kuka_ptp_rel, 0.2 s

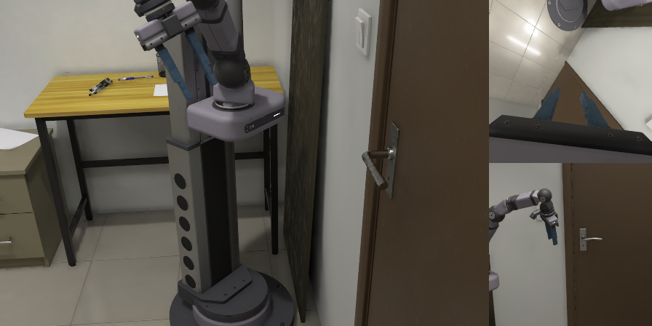R joints 70 25 52 25 106 -42, 312 -362 1106, 36 21 -91, 31 89 33, 52. Torso joints 686. Camera 1132 -1105 1487, -61 65 -46, 74 67 -3

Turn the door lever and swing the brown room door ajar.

PTP_REL {A1 -0.64, A2 -0.66, A3 5.26, A4 6.14, A5 -5.33, A6 4.94}
